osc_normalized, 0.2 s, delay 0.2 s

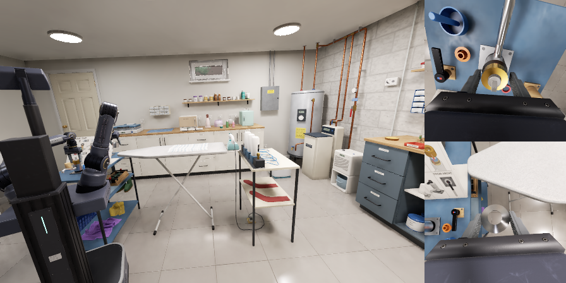R 460 -281 235, 49 -17 -86, -33 -94 0, 57. L 569 52 103, 0 0 -100, 29 96 0, 61. Base. Camera -1174 -454 543, 88 -41 -23, -43 -90 -5

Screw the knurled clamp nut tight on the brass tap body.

[0.000, 0.000, 0.000, 0.000, 0.000, 0.000, 0.05, 0.001, -0.002, 0.005, 0.000, 0.001, 0.700, -0.10, 0.000, 0.000, 0.000]
